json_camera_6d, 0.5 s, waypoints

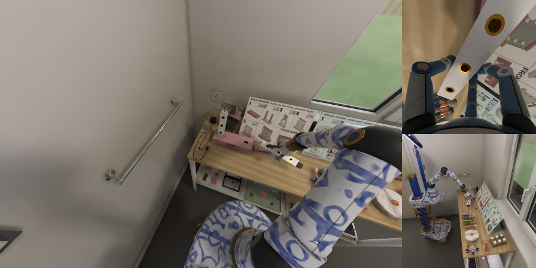R 486 110 823, 15 32 93, 58 -79 18, 32, tips 0 -35 146, 9 16 141, -9 16 141. Base. Head 22 50. Camera 809, 0 -64 -77
{"arm": {"position": [0.486, 0.110, 0.823], "rotation": [-0.800, -0.515, 0.306, 0.581, -0.793, 0.183], "gripper": 0.032, "thumb": [0.000, -0.035, 0.146], "index": [0.009, 0.016, 0.141], "middle": [-0.009, 0.016, 0.141]}, "base": [0.000, 0.000, 0.000], "head": [0.385, 0.871]}

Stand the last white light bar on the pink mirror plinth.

{"arm": {"position": [0.428, 0.048, 0.815], "rotation": [-0.546, -0.835, 0.065, 0.808, -0.546, -0.224], "gripper": 0.017, "thumb": [0.000, -0.003, 0.133], "index": [-0.001, -0.006, 0.130], "middle": [0.001, -0.005, 0.130]}, "base": [0.000, 0.000, 0.000], "head": [0.385, 0.871]}
